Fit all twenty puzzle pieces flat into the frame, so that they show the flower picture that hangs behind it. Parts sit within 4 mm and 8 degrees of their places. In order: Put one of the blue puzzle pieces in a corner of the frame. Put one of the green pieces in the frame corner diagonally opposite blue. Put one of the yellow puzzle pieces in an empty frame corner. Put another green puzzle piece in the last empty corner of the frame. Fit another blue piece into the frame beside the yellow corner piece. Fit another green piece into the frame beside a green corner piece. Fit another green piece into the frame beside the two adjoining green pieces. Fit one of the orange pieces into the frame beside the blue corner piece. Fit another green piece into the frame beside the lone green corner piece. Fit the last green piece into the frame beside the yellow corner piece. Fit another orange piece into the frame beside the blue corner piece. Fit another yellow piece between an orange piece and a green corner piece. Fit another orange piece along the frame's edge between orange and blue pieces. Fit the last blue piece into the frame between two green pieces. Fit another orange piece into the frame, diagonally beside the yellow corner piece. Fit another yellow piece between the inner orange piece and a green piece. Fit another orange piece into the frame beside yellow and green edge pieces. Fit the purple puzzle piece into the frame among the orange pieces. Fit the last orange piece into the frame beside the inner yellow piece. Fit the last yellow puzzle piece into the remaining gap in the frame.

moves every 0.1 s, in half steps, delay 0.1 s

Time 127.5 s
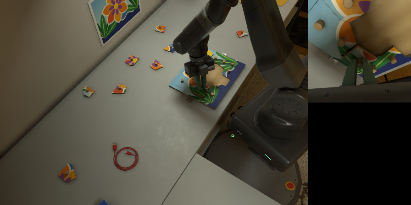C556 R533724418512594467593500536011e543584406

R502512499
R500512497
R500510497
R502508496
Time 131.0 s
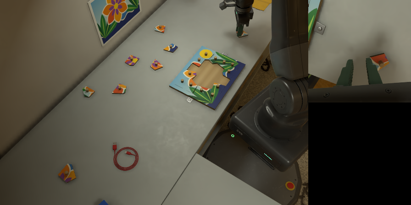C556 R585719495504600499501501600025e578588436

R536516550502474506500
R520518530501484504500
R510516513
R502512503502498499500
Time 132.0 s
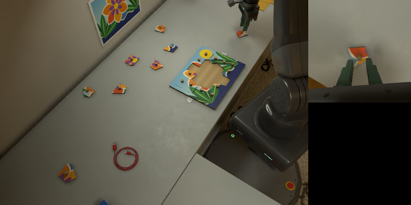C556 R592723505500600500484500599025e585594445

R499528498
R499528498
R498524497
R500516497
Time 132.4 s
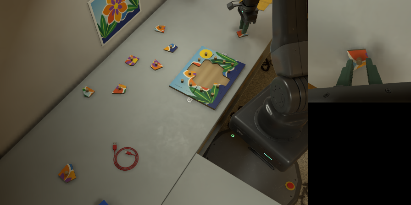C556 R592728505500600500484500599025e584597448

R500508497
hold
R500500497498500501475
hold
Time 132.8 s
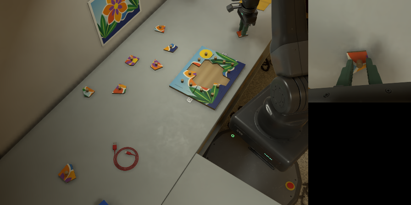C556 R592730505500600500484500599025e584598449

hold
hold
hold
hold
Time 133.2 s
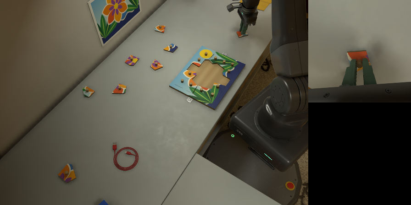C556 R592730505500600499484501599011e584599449

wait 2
R499490498
R498476497
R496462495503502500500
R494454492503508500500
R484456482500518500500
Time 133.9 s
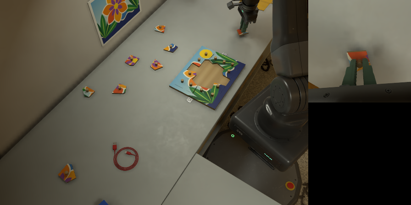C556 R592725505500600500484500599011e584596446

R472464474500530500500
R459480463500544500500
R450494455498556501500
R444500450498562501500
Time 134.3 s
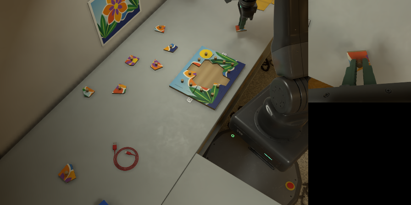C556 R586717500500600501506499600011e582589439

R441502447500564500500
R440500445500566500500
R440500445498568501500
R440502445498568501500
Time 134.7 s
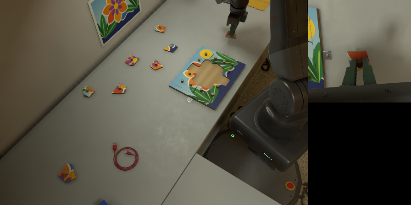C556 R574717490500600500551499586011e575586433

R440502445500566500500
R440502448501566502500
R440500448501568502500
R441500447500568500500
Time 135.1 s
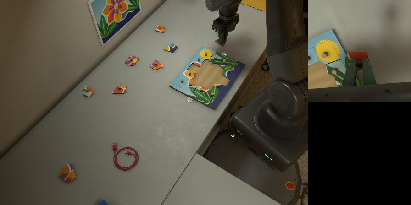C556 R561717479500600501586500552011e568583426

R440502445498566501500
R441502447500566503500
R441502447500568500500
R441500447500568500500
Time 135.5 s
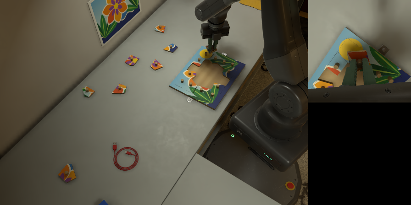C556 R548717468500600500600500505011e561581420

R441502447498566501500
R442502448500564503500
R446502453501560502500
R457506460500548500500
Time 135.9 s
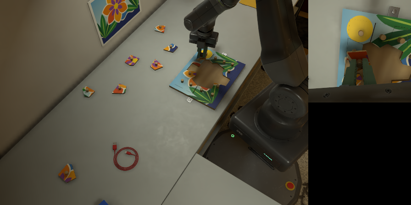C556 R535717457500600500590500457011e555581413

R470514470498536501500
R482524483498522501500
R491530492500512500500
R496528495
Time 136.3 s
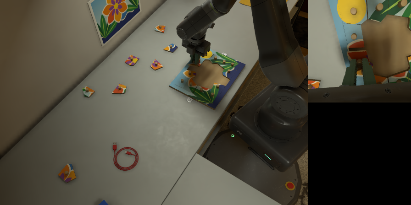C556 R528720451500600500575500434011e549582410

R500522497
R502512499
R502506499
hold
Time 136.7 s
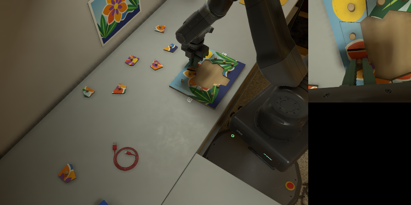C556 R528724450500600500574500432011e546585412

hold
hold
R502506499
R502510499
R500512497
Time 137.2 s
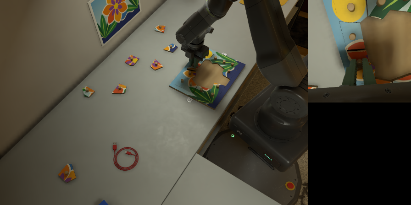C556 R528725450500600500574500433011e546585412

R499512498
R499512498
R499510498
R499508498
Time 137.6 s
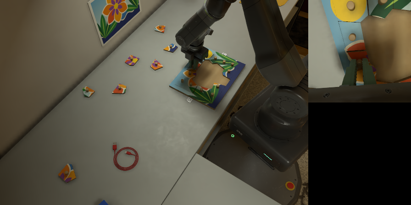C556 R527728450500600500574500433011e545586413

R500506497
R500504497
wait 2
R502502499500502500513
hold
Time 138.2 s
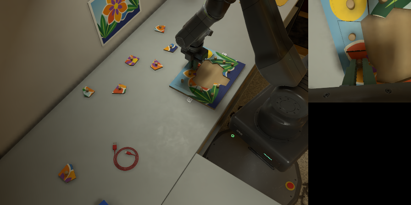C556 R527728450500600500574500433011e544587414

hold
hold
R499496498
R499488498
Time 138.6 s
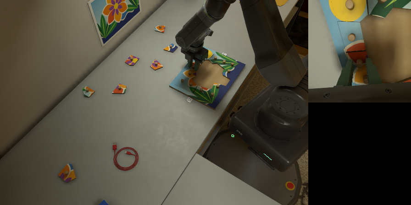C556 R527728450500600500573500432024e544587414

R500478500501498502500
R498470504501496502500
R491470515500492500500
R479478532500484500500
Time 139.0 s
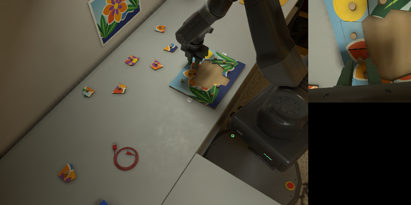C556 R527724451500600501574501433024e547584412

R465488550500474500500
R453496567500464500500
R446500580500458500500
R442500585500454500500
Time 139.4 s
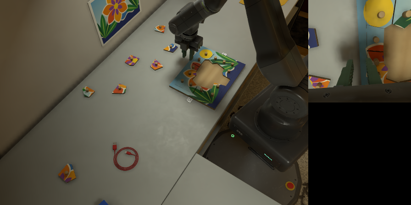C556 R520720461500600500585500448024e546586415

R444500584500456500500
R446502577501458502500
R456506564503466500500
R470510546502476499500
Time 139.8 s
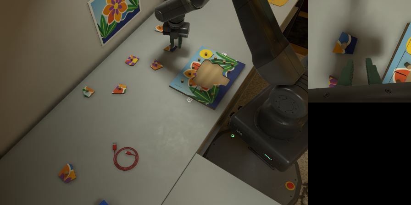C556 R508720479500600500598500478024e541596424

R482510526500486500500
R491510512501494502500
R498508501501498502500
hold
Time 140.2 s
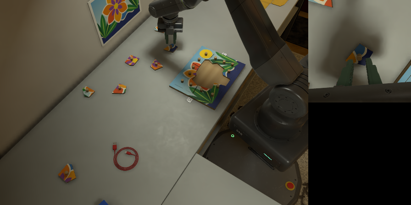C556 R503722486500600500599500490024e538601428

hold
hold
R499510498
R499522498
R500528500
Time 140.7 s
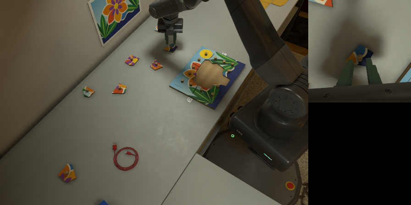C556 R503723486500600500600500490024e538601428

R500528500
R502524499
R500516497
R500506497
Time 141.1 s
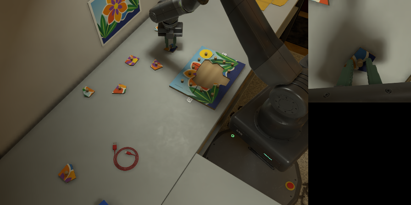C556 R503729486500600500600500490024e536605430

hold
R502502499500500500476
hold
hold
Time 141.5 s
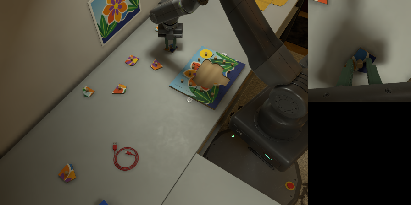C556 R503730486500600500600500490024e536605430

hold
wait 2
R500490497
R500476497
R504462495
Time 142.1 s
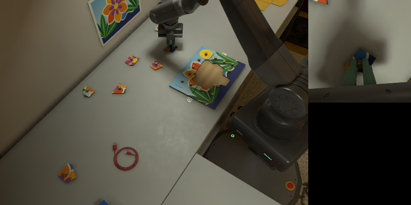C556 R503729486500600500600500490011e536605430

R510456490
R523456474
R539464459
R557480440500498500500
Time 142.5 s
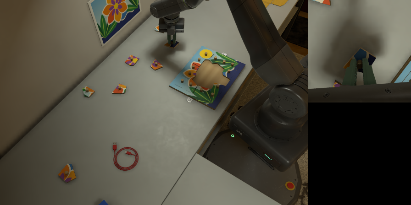C556 R505720484500600500600500490011e540598426

R572494426
R580500418499498498500
R584502415
R585502414
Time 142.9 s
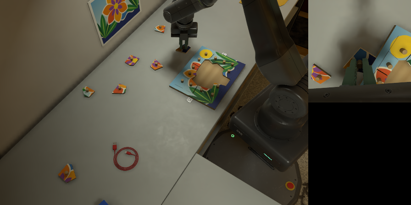C556 R519717469500600500600501492011e548587418

R585502414500498500500
R584502412
R582502414
R580502418499498498500
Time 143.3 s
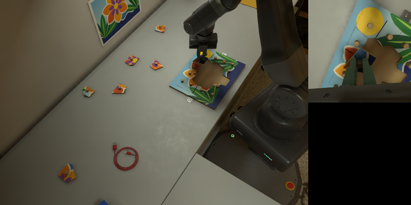C556 R538717451499600500600501493011e556579410

R575502424
R562506437
R546514452
R528524471
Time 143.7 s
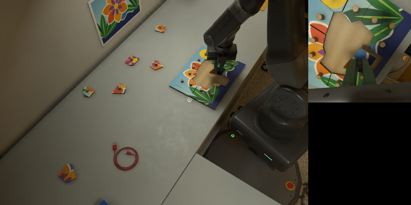C556 R553718435500600500600500494011e562574403

R513530485
R505530494
R500524497
hold
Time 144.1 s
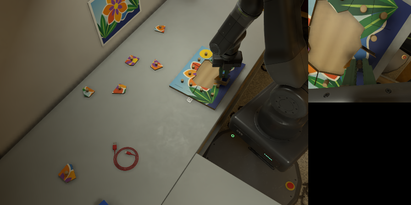C556 R557723431500600500600500494011e558576407

R502504499
R502502499
hold
hold
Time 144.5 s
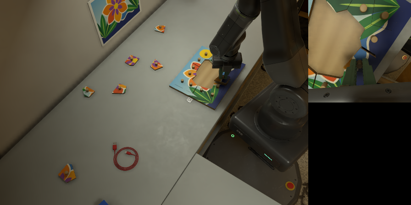C556 R557725431500600500600500493011e557577408

R500506497
R500510497
R500514497
R500514497
